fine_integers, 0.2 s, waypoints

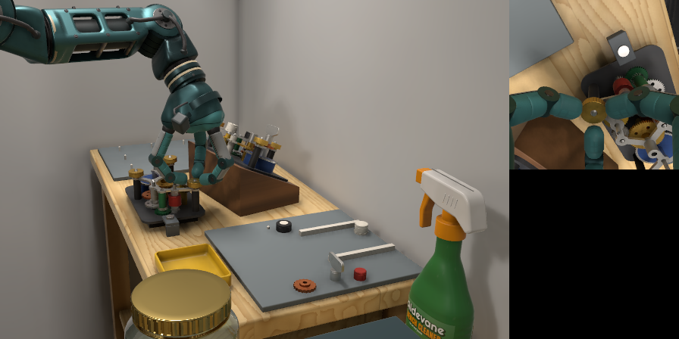R 371 148 67, 0 0 -100, -81 58 0, 24, tips 0 -21 136, 18 10 136, -18 10 136. Base. Camera 458 -701 379, 1 95 -32, 100 -1 1
37092,14844,6658,14350,-27883,30,2440,0,-2078,13575,1757,1015,13626,-1770,1022,13605,0,0,0

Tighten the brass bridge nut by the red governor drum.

37063,14800,6624,20697,-23610,24,2489,0,-2066,13576,1767,1005,13622,-1782,985,13608,7,1,-5
